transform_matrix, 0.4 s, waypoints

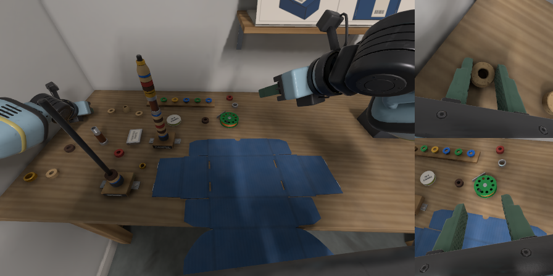R 536 -202 1041, 73 21 -65, 29 -96 1, 44. L 795 455 819, 75 15 -65, 20 -98 0, 29. Base. Head -6 49. Camera 209 -8 1257, 66 -7 -75, -10 -99 0
right matrix: 0.619 0.291 0.730 0.536 0.197 -0.957 0.214 -0.202 0.760 0.011 -0.649 1.041; gripper: 0.044
left matrix: 0.632 0.203 0.748 0.795 0.131 -0.979 0.155 0.455 0.764 0.000 -0.645 0.819; gripper: 0.029
base: 0.000 0.000 0.000
head: -0.101 0.851

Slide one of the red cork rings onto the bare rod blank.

left matrix: 0.637 0.151 0.756 0.776 0.096 -0.989 0.116 0.431 0.765 -0.001 -0.644 0.878; gripper: 0.025
head: -0.101 0.849
